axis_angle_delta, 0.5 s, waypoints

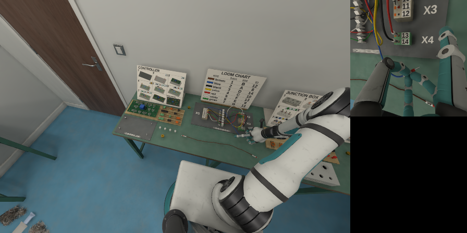R 524 -212 903, 26 25 -93, -76 -54 -36, 4, tips 0 -9 132, 97 -31 142, 7 9 134, -6 8 134, -94 -31 143. Base. Camera 11 203 1761, 53 14 -83, 25 -97 0

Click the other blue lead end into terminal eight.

position: 0.9 0.9 -0.2; rotation: 0.30 -0.23 0.93 29.9; gripper: 0.0; thumb: 0.0 0.4 -0.3; index: 0.0 0.0 0.0; middle: -0.3 -0.4 -0.4; ring: 0.3 -0.4 -0.4; little: 0.0 0.0 0.0
base: 0.0 0.0 0.0
